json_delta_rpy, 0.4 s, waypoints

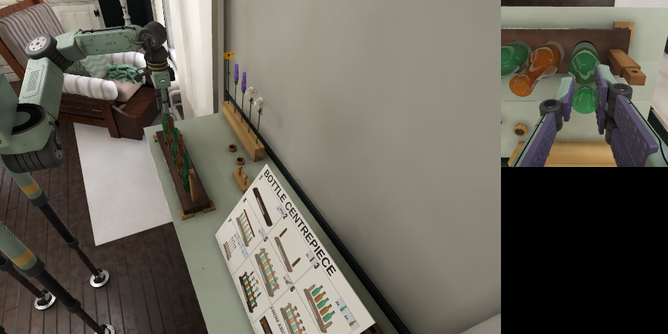R 606 171 201, 0 0 -100, -1 100 0, 20. Base. Camera 489 -748 781, 34 63 -70, 91 -41 6

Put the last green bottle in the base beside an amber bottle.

{"arm": {"position": {"x": 0.1, "y": -0.1, "z": -5.4}, "rotation": {"roll": 0.1, "pitch": -0.2, "yaw": -0.2}, "grip": 0.09}, "base": {"forward": -0.8, "left": 0.1, "turn_left": 0.0}}
